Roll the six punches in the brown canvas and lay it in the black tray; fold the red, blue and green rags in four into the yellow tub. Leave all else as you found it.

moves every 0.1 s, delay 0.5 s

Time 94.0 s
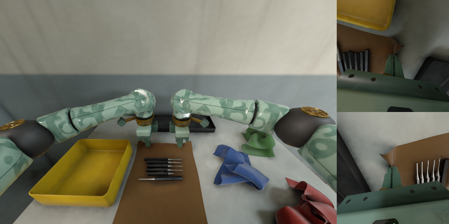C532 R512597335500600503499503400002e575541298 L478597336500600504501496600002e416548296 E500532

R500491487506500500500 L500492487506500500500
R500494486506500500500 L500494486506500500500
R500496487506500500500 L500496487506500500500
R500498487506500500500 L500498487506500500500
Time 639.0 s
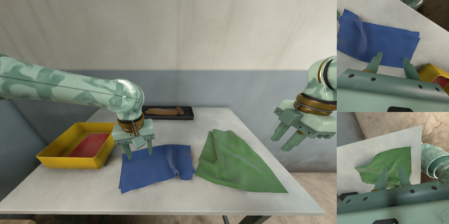C532 R588569311496600502500502400029e630539255 L475584312504600501403504477058e409509284 E500532

R510498506e499495501 L497516499
R507498504500501499500 L499510499
L500505499
R500499500500500499500
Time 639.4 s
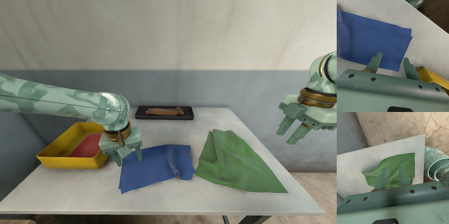C532 R595567316498600500500500400029e630538257 L465592310505600501404505473061e400514281 E500532

hold
hold
hold
hold
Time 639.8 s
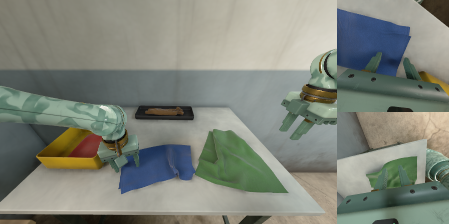C532 R600566319499600500500500400029e629537257 L463599310505600501404505473061e398518282 E500532

L500499500
hold
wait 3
L500501499
L500502499
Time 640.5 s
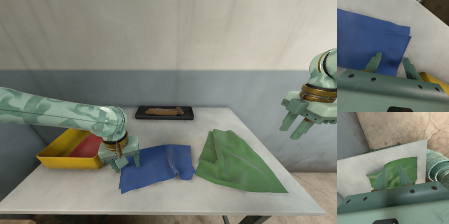C532 R600566319500600500500500400029e629536258 L463599310505600501404505473061e398518282 E500532

L500502499
L500502500
L500502500
L500502500500500500495
L501502500
L503502500500500499496
L504502501
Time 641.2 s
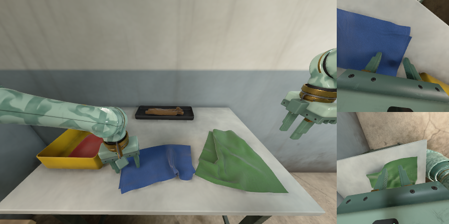C532 R600566319500600500500500400029e629536258 L463600310505600501404505473061e398518283 E500532

L504502501500500499493
L504501501
L504501501500500498496
L503501501
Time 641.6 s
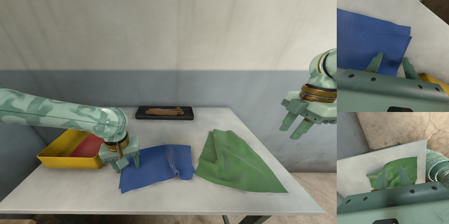C532 R600566319500600500500500400029e629537258 L463601310504600501404504473056e399519283 E500532

L503502501501500498496
L504502501
L504502501500500499495
L505501501500500498500
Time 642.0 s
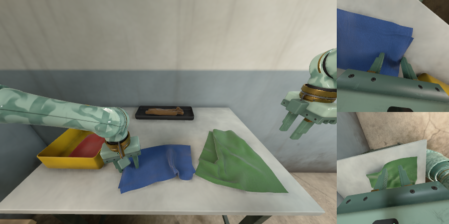C532 R600566319500600500500500400029e629537258 L464601310504600501404504473046e400518284 E500532

L504501501501500498495
L503501501501500498500
L503502501500500498495
L504502501500500498500
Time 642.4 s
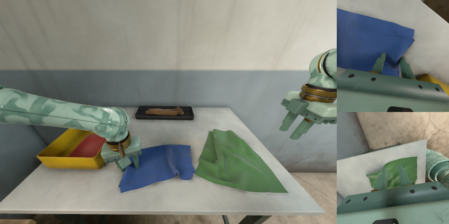C532 R600566319500600500500500400029e629537258 L465601311505600502404505473040e400519284 E500532

L504501501501500498496
L504501501
L504501501501500497495
L504501501
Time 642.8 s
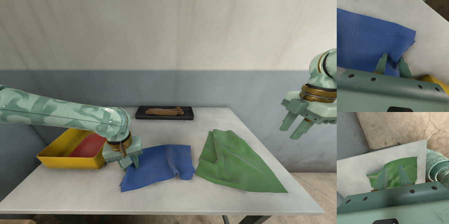C532 R600566319500600500500500400029e629537258 L466601311506600502404507473031e400519284 E500532

L503501501501500497495
L503501501501500497500
L503501501501500497495
L504501501501500496500
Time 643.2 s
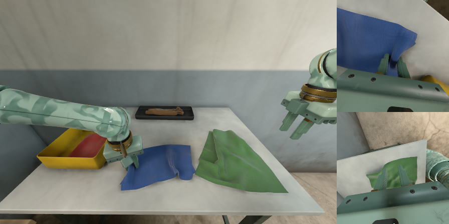C532 R600566319500600500500500400029e629537258 L467601311508600502404508473024e400519284 E500532

L504501501501500495496
L503501501501501495500
L503501501501500495497
L503501501501500496500
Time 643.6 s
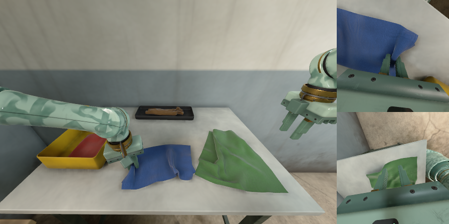C532 R600566319500600500500500400029e629537258 L468600312511599503404512473015e399520284 E500532

L502501500
L503501500
hold
L502501500500500500490
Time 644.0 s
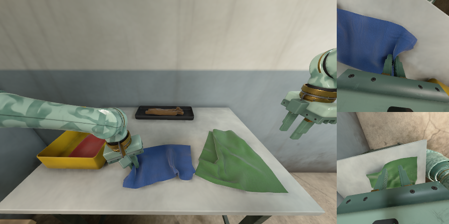C532 R600566319500600500500500400029e629537258 L469600312517599504405517473007e397522283 E500532

hold
hold
hold
hold
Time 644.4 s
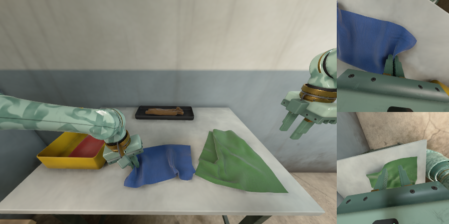C532 R600566319500600500500500400029e629537258 L470600312520598505406521473003e396523283 E500532

L499499500500501500500
L497498501
L494496502499502502500
L492493503498504503500
L492492504498505503500
L491492505498505503500
L492494506499505503500
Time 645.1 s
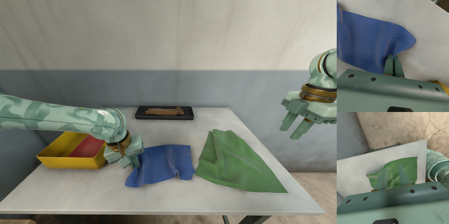C532 R600566319500600500500500400029e629536258 L470600312520598505406521474003e396523283 E500532

L493497506500506503500
L493498507500506503500
L494499507500506502500
L494499507501507502500
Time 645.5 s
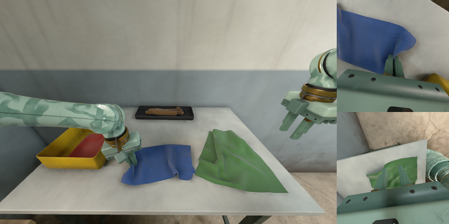C532 R600566319500600500500500400029e629536258 L467598314517599502404517478003e395522282 E500532

L494499507501507503500
L494498508501506503500
L495499508501506502500
L496499508501507502500
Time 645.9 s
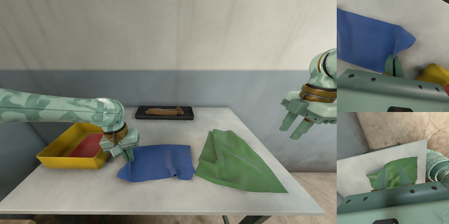C532 R600566319500600500500500400029e629536258 L464596316513599500402513486003e396522282 E500532

L497499507501507502500
L497500508501506502500
L497500508501506501500
L498500507501506501500
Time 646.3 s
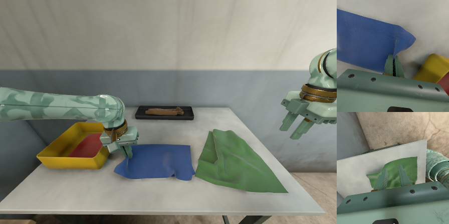C532 R600566319500600500500500400029e629536258 L461596320510600500401510496003e397522283 E500532

L498499506501505501500
L499499504500504501500
L499499503500503501500
hold
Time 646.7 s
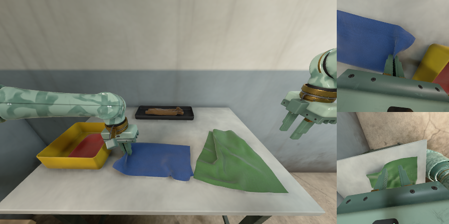C532 R600566319500600500500500400029e629536258 L460596324507600500400507506003e398523284 E500532

hold
hold
L501497499
L502493500500500501500
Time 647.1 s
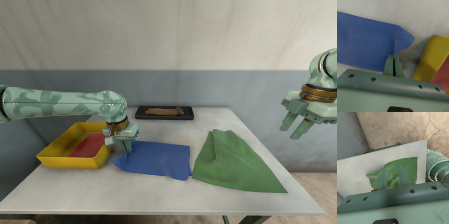C532 R600566319500600500500500400029e629536258 L459596326506600500401506513003e399524285 E500532

L504488500500500502500
L507484500500500503500
L509482499500500503500
L511481499500500504500
L513481498500501505500
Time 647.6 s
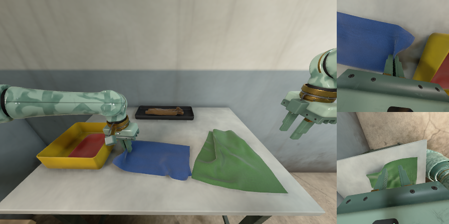C532 R600566319500600500500500400029e629536258 L459596327505600500401505514003e399524285 E500532

L515482498501501505500
L517484497501500505500
L518486497501500505500
L519488497501500506500
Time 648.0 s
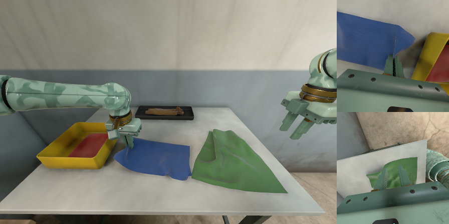C532 R600566319500600500500500400029e629536258 L462590327502600500401502514003e403519286 E500532

L520490497501500506500
L521492497501500506500
L521493496501500506500
L521494496501500506500
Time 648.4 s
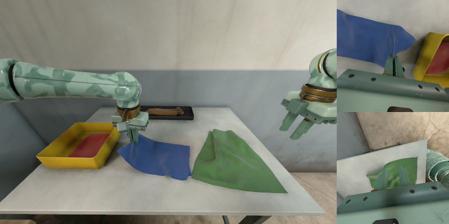C532 R600566319500600500500500400029e629536258 L468582326494600501401494514003e411513287 E500532

L522495496501500506500
L521497497501500506500
L521500497501500505500
L520503496501500505500
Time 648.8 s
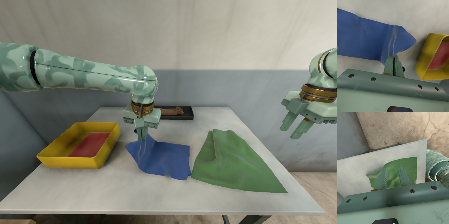C532 R600566319500600500500500400029e629536258 L477578325485599502402485514003e423508288 E500532

L521506496501500506500
L521507497501501506500
L521508497501501505500
L519509497502500505500e524513502
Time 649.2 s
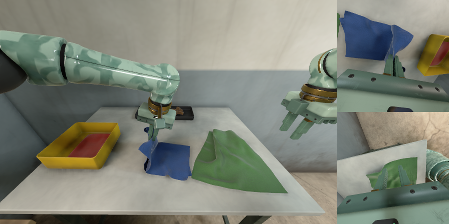C532 R600566319500600500500500400029e629536258 L486576323476597503404476514003e437505289 E500532

L518511497502500505500e521521506
L517514497501500504500e518521505
L516517497500500503500e518522504
L515517497501500503500e517523504
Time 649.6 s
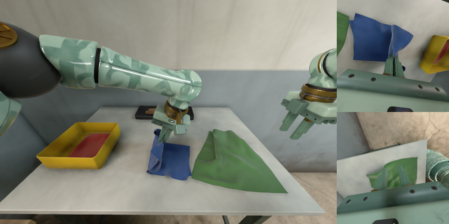C532 R600566319500600500500500400029e629536258 L495578322468595504406468514003e450507289 E500532

L513517497e513524505
L512517498501500501500e511523504
L509515498500500501500e509521503
L506512498e505518503
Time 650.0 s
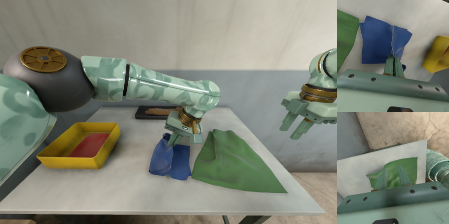C532 R600566319500600500500500400029e629536258 L503583321462592506409462513003e459514290 E500532

L503508499e502511502
Le501505501
L501500499
hold
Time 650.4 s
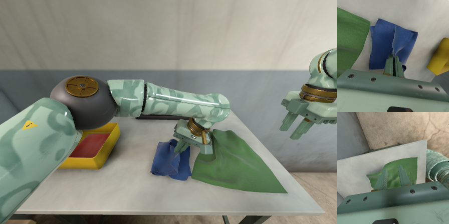C532 R600566319500600500500500400029e629536258 L509591320459591506410459513003e465524292 E500532

hold
hold
hold
L501501500500500498521
